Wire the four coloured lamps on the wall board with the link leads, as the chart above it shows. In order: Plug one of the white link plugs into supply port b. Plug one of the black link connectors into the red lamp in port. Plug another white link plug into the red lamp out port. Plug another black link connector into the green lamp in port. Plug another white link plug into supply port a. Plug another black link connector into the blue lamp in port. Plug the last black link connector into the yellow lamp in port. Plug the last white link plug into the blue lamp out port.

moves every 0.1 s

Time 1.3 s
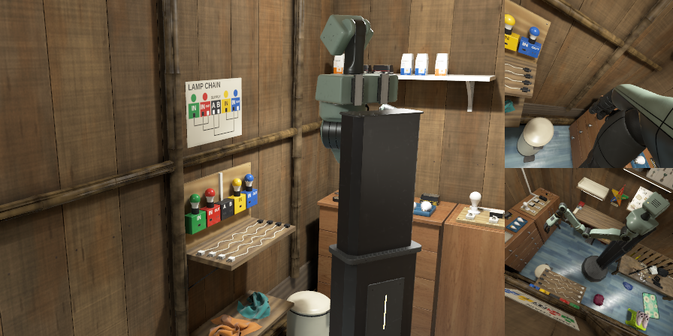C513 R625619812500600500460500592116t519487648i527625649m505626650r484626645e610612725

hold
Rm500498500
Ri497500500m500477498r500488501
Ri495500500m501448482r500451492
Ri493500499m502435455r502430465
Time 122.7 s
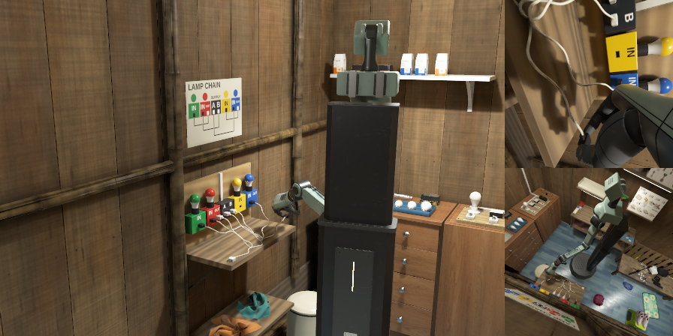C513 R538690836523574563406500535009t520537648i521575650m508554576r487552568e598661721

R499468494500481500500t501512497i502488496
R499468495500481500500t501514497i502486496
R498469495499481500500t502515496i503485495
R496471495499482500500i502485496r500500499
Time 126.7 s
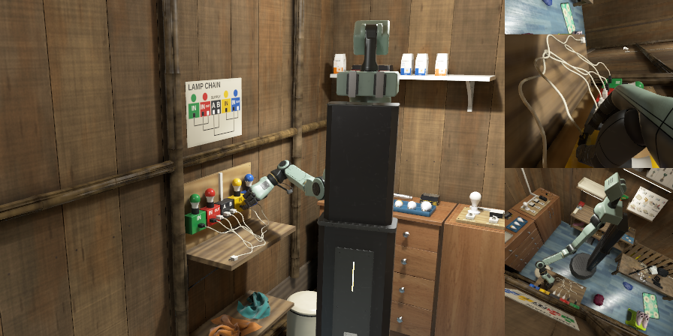C513 R490679833435569531456500410009t520537648i521575650m508553576r487552568e576638768

R499500501500503499500
R498498499499505497500
R496497499498506496500t501508499i501491498
R496498499498506497500t501507499i501493498
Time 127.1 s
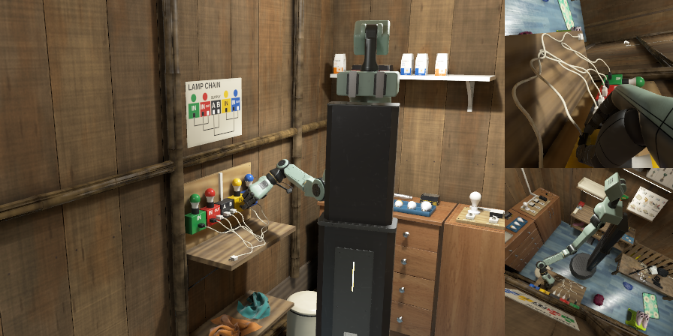C513 R490679833439572534452500412009t520537648i521575650m508553576r487552568e576639766

R497498499498505498500i501492498
Rt501509498i501491498
Rt501511497i501490497r500500499
Rt501513497i502488497
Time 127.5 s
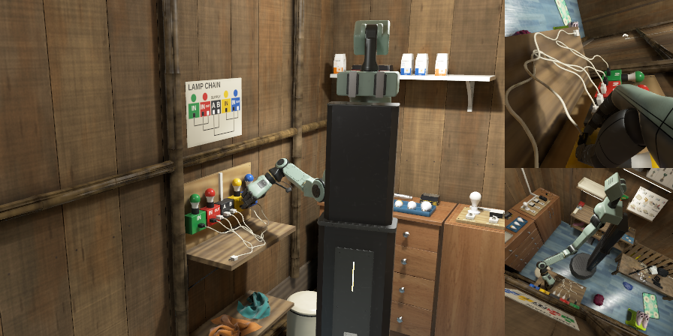C513 R489678833443574535447500415009t520537649i521575650m508553576r487552568e576640765

Rt501514496i502486496
R498500501501499500500t502521493i504480493
R497500502501498499500t502523492i504477491
R495500503502497499500t502523492i504476491
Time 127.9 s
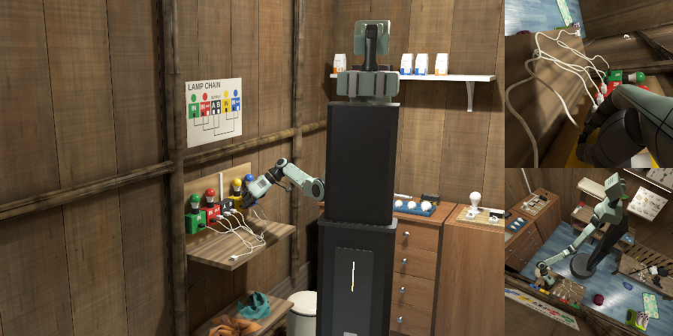C513 R489678833443574535448501415007t521538648i522575650m508553576r487552567e575639766

R494501504503497499500t501523492
R493501504503497498500
R493501504502497498500
R492502505502497499500
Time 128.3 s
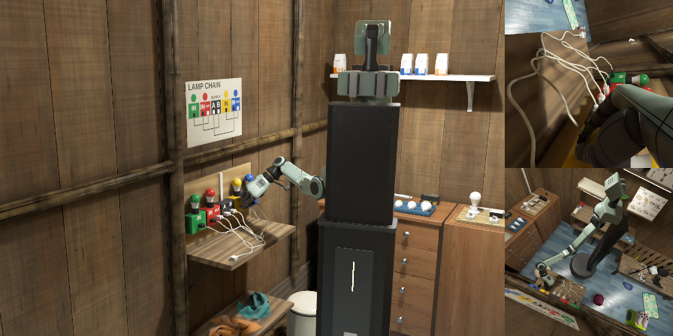C513 R488678834443574535452505412007t522538649i522574650m508554576r487552567e573637768

R491502506502498500500
R490501506502499500500
R490502506
hold
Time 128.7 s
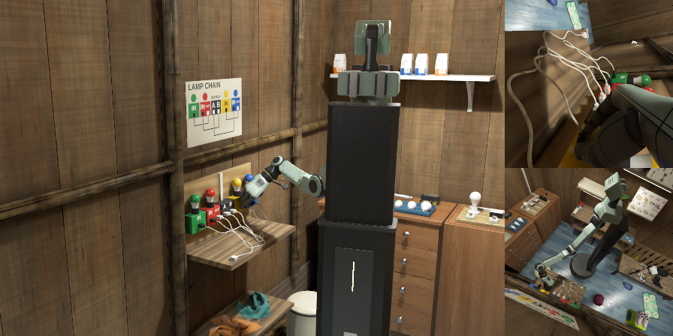C513 R487678834443574535454506412007t524538648i522575650m508554576r487552567e572636769

R493502505500501501500
R495502503499502501500
R498502501498503502500
R500501500497503502500
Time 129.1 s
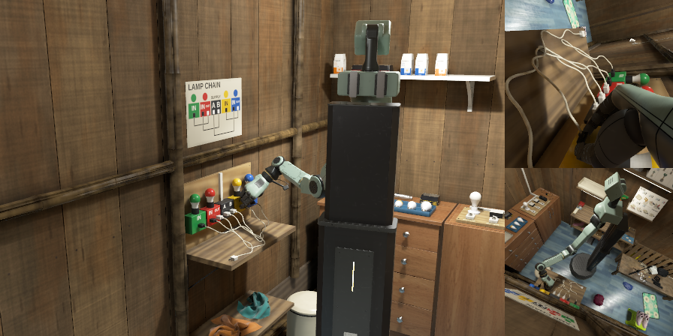C513 R487678834443574535451504413007t523538648i522575650m508554576r487552567e573637768

R502501499498503502500
R502501499
R501501499499501501500t501524492
R501500499
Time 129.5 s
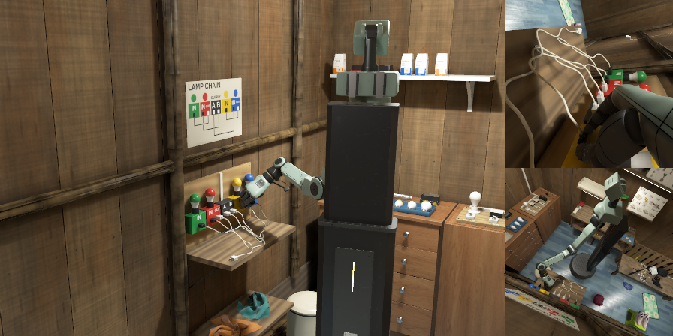C513 R487678834443574536448501414007t521538648i522575650m508554576r487552567e574638767

Rt502522493i502479493m500501499
Rt503524492i503477492
Rt502512497i502488497
Rt501500500i501500500m500499501
Rt500499500
Ri500501500
Rt500500499
Rt500499500i500501500
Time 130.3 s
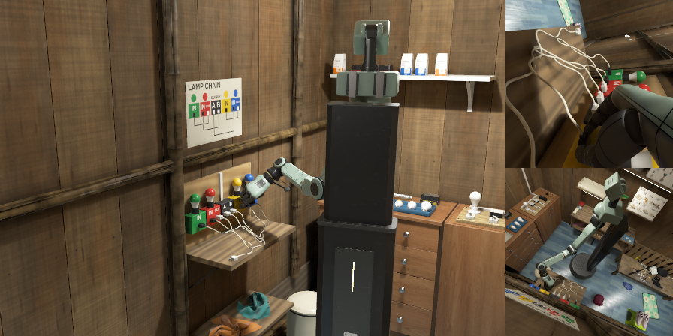C513 R488678834443574535448501414011t520536649i521577650m508553576r487552567e574638767

Rt501498500i500502500
Ri500502499
Rt500498500m500500502r500499502
R500500500m500499507r500498506
Rt499499500i499500500m500500507r500497508
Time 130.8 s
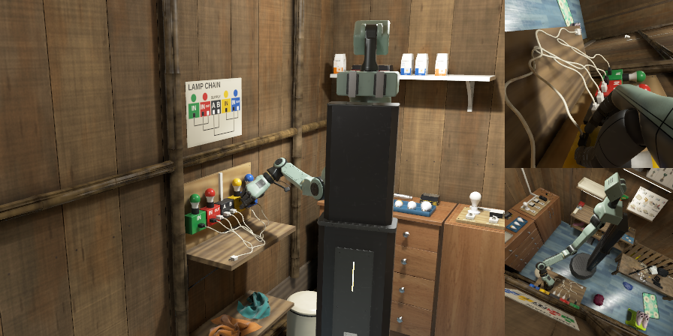C513 R488678834443574535448501414014t521533649i521579649m508553579r487551569e574638767

Ri499500501m500500507r500498508
Rt499500500m500500506r500499506
Rm500499504r500500504
Rm500500503
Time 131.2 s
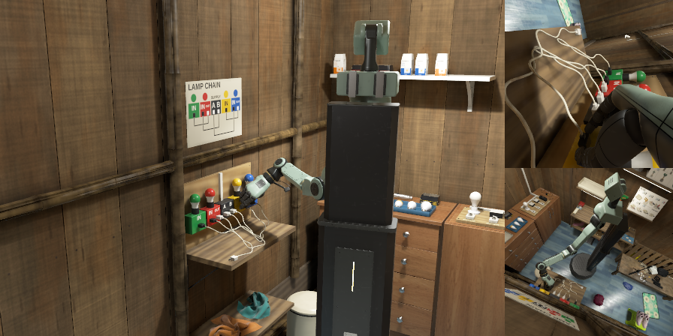C513 R488678834443574535448501414014t520533649i520580650m508552587r487548578e574638767

R503497498m500500502
R509491494r500500501
R513487489498501499500
R513485482495504499500
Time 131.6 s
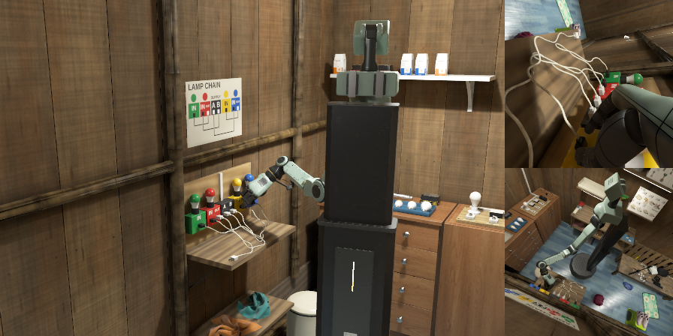C513 R491675831443575535448500415014t520533649i520579650m508552589r487549580e576641764

R510486477492507499500
R506490473489510498500
R503493472487512498500
R501495472486512498500
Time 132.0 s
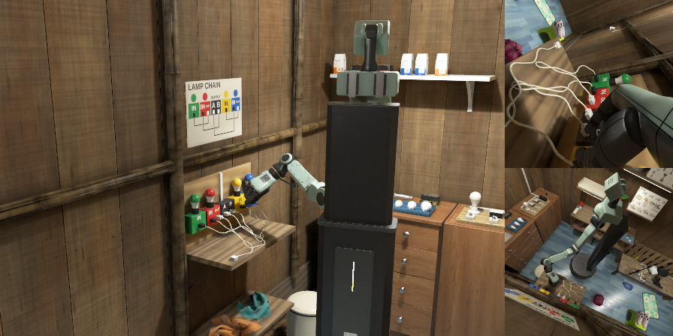C513 R495670820450581531436490424014t520533649i520579650m508552589r487549580e580647756

R501496472486512498500
R501497472486512498500
R500499471486511497500
R499500471486511497500
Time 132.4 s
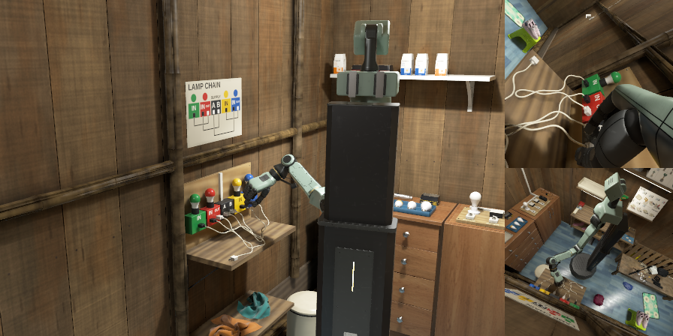C513 R495669807459589521422478441014t520533649i520579650m508552589r487549580e582651748

R499501472486512498500
R499502471486512498500
R499502472486512498500
R498502472486512498500
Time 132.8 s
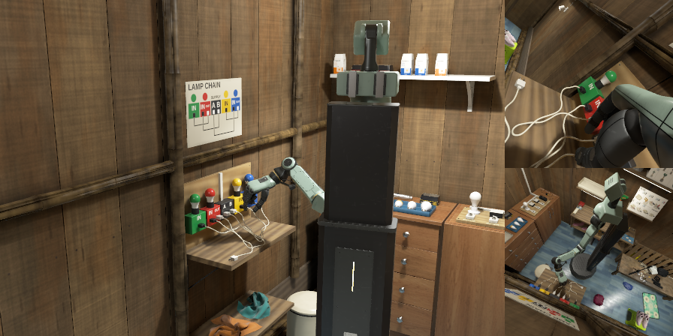C513 R495670794466593509412471462014t520533649i520579650m508552589r487549580e585655739

R498502472487512498500
R499503472487512498500
R499503471486512498500
R499503471486512498500
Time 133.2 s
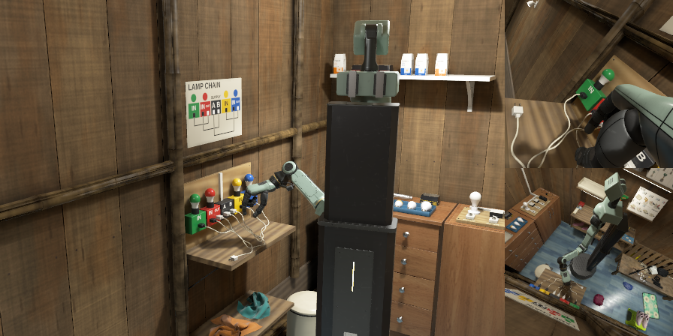C513 R495671781469595496406469485014t520533649i520579650m508552589r487549580e589658730

R499504473487511498500
R498504473487511498500
R498506474486512497500
R497508476486512498500
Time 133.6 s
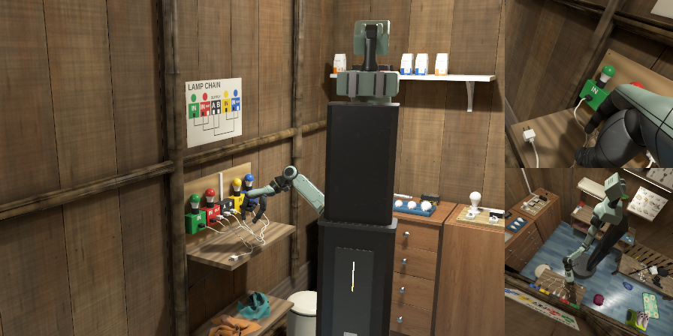C513 R494673768472594481404473509014t520533649i520579650m508552589r487549580e594660722

R497511478486512498500
R496513480486512498500
R495516483487512498500
R494519486487512498500
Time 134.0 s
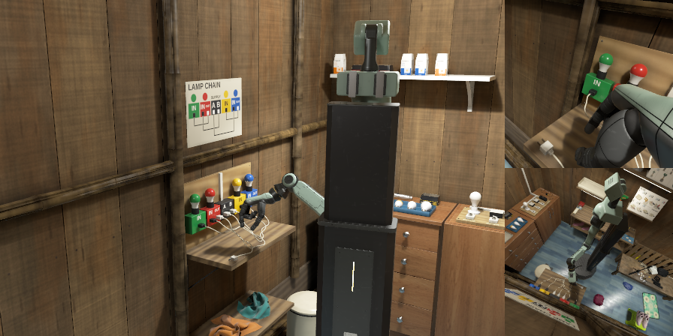C513 R493679759470590467407480531014t520533649i520579650m508552589r487549580e599661716

R493523487487512498500
R491525490487512498500
R492525492487511498500
R493522493489510498500
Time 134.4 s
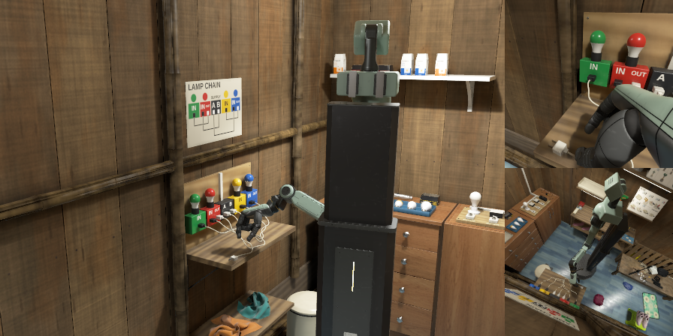C513 R489688754467584457413491548014t520533649i520579650m508552589r487549580e601661713

R495517495492508498500
R496513497494506499500
R498508498497504500500
R499503499499502500500
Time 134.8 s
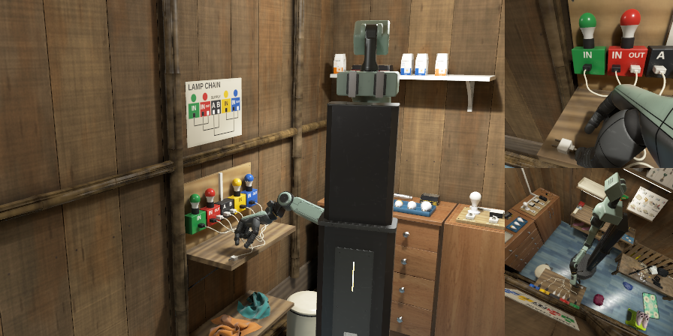C513 R487695752464579450419500559014t520533649i520579650m508552589r487549580e602661713

R500501499
hold
hold
R496503495
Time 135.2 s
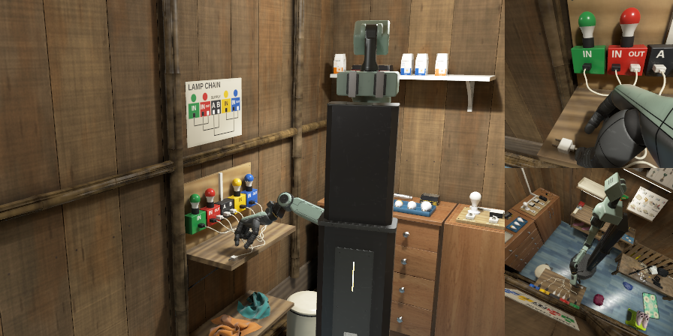C513 R487696751464579451419500559014t520533649i520579650m508552589r487549580e602661712

R491507489
R487510484
R486513481500501500500
R489516485
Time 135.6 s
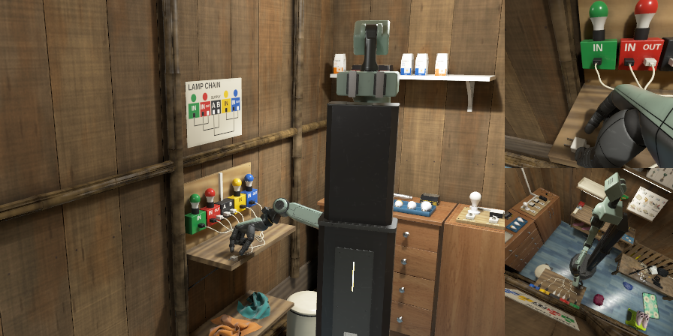C513 R482700745464579451420500559014t520533649i520579650m508552589r487549580e602661712

R493516491
R497512496
R499507498
hold
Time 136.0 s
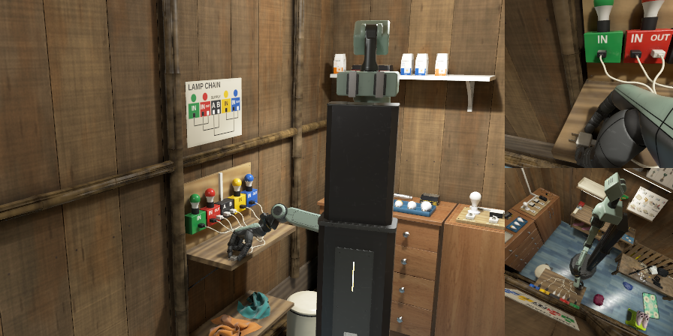C513 R480705742463579451420500560014t520533649i521579650m508552589r487549580e602661712

hold
Rt500502500i500497500
Rt500505500i501494500
Ri501493500
Rt500499500i501493500
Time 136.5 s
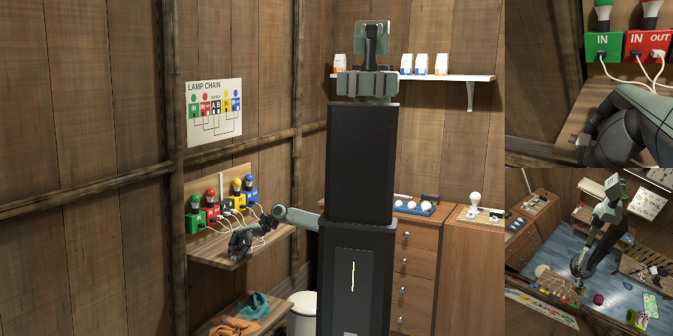C513 R480705742463579451420500560010t520535649i521575651m508552589r487549580e602661712

Rt500503499i500495498
Rt500510497i501490496m500500498r500500497
Rt501517495i502487495m500500496r500500496
Rt501517496i502486496
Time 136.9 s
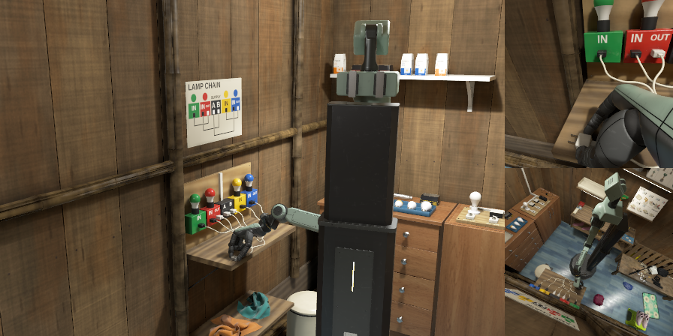C513 R480705742463579451420500560009t519535648i521573650m508552587r487549577e602661712

Rm500500496r500500497
Rt502516496m500500496r500500497
Rm500500496r500500497
Rm500500496r500500497
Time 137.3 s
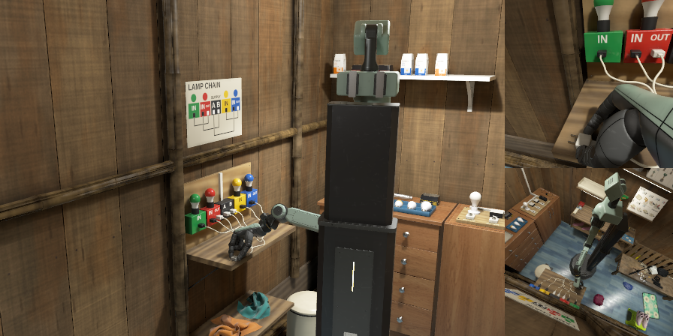C513 R480705742463579451420500560009t519535649i521573650m508552582r487549573e602661712

Rm500500496r500501497
R500499501
R503493504m500500497r500501497
R505485508
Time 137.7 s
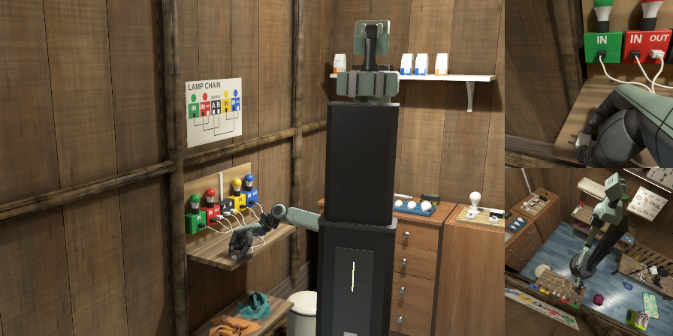C513 R480704743463579451420500560008t519536649i521573650m508553578r487550570e602661712

R505476512500503500500m500501498r500501498
R502469516500507500500
R499462519500512500500m500501499r500502499
R497456521500515500500
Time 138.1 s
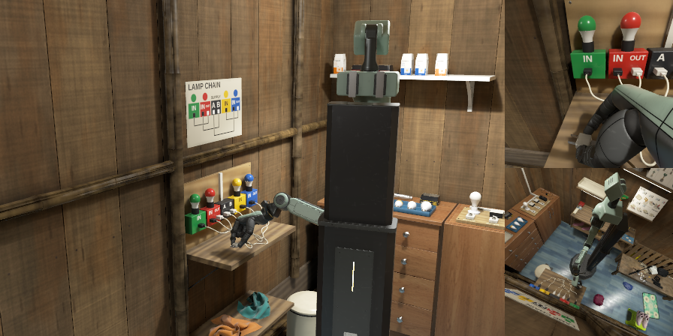C513 R481691750458579455427500568009t519536649i521573650m509554576r487551568e602661712

R499457525500516500500
R502461530500517500500
R506469536500518500500
R511477540500518500500
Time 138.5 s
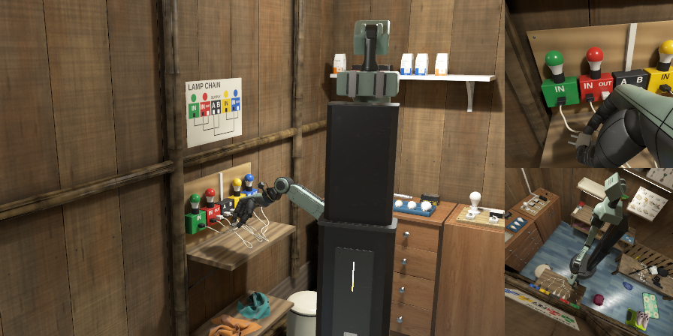C513 R482674764448579467447500585009t519536649i521573650m509554576r487552568e599661714

R516486543500518499500
R520492546500518499500
R521496547501517500500
R521497547501516500500
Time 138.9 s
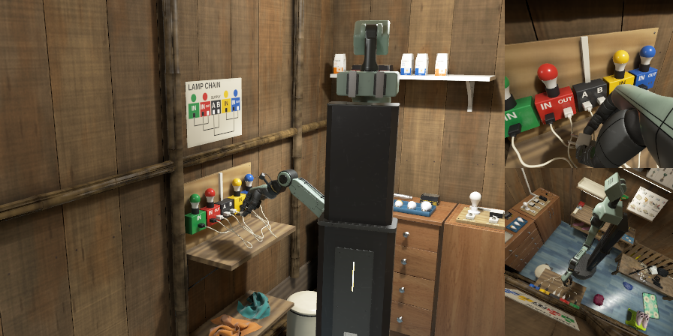C513 R489669784441579482471500596009t519536649i521573650m509554576r487552568e597661717

R521497547500517500500
R521497547500517499500
R521498546501517499500
R521498546501517499500
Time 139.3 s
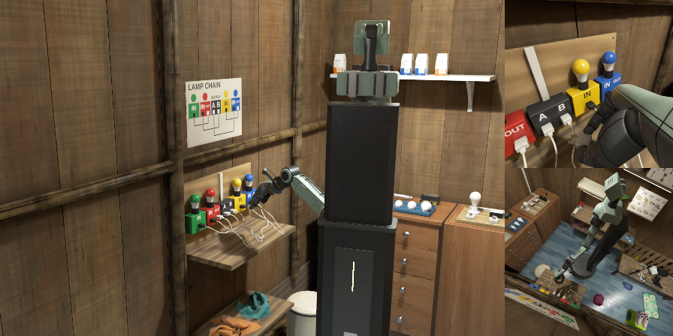C513 R497668803438579495492501600009t519536649i521573650m509554576r487552568e594660721

R520497547501517499500
R520498547500517500500
R520500547500517500500
R519502548501518499500
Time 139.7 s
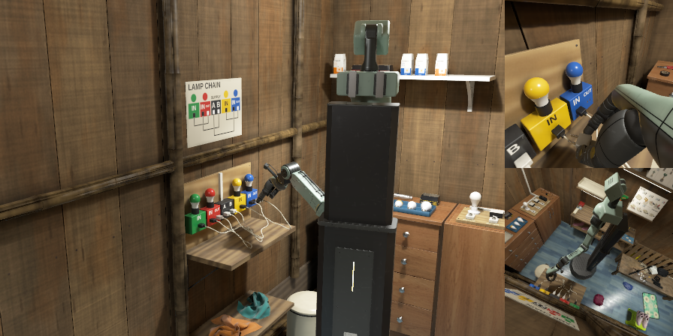C513 R507667827439578512520501598009t519536649i521573650m509554576r487552568e590659728

R516506548501518499500
R512511547501517499500
R508517544500516499500
R505519539500515499500
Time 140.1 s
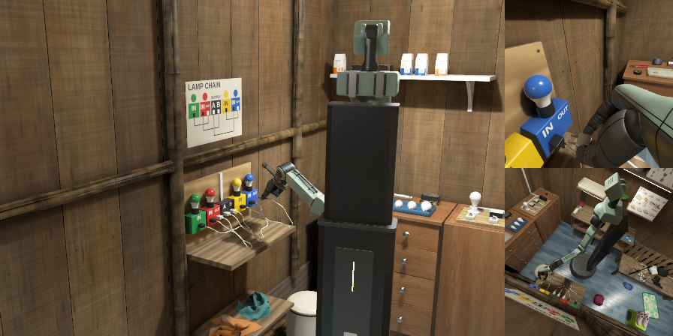C513 R513671848445579527544501590009t519536649i521573650m509554576r487552568e584655738

R500518531501512500500
R495514523501508500500
R493510514501504499500
R492506507
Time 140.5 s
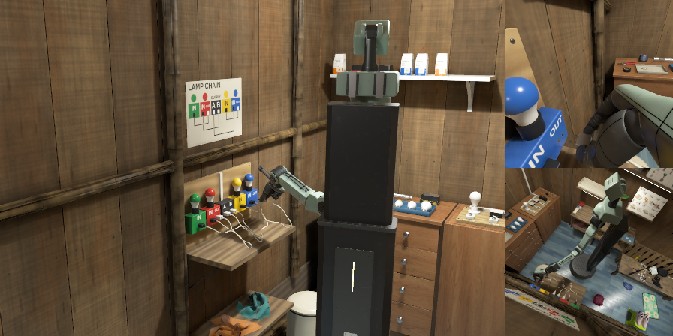C513 R512678859449579534555500584009t519536649i521573650m509554576r487552568e579652745

R495503503500501500500
R498500501
hold
hold
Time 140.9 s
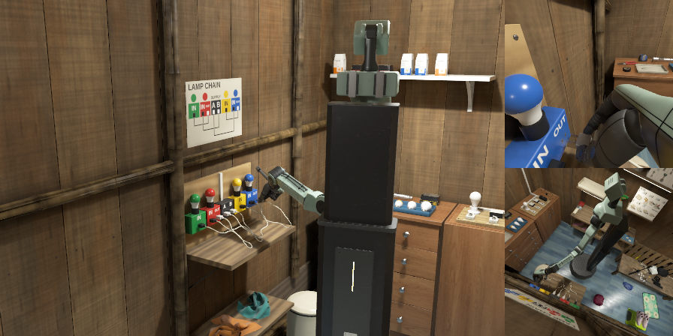C513 R510678860449579534556500583009t519536649i521573650m509554576r487552568e577651746

R498501501501500502500
R497502502502500505500
R498502502501499505500
R498500501
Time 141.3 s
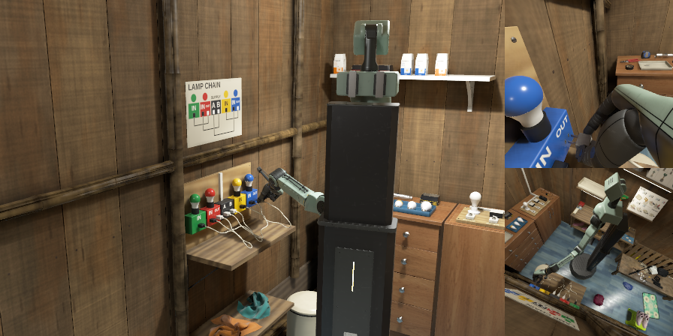C513 R509679860444575535555502583009t519536649i521573650m509554576r487552568e578651745

R498500501501500501500
R497500501
hold
R498499501
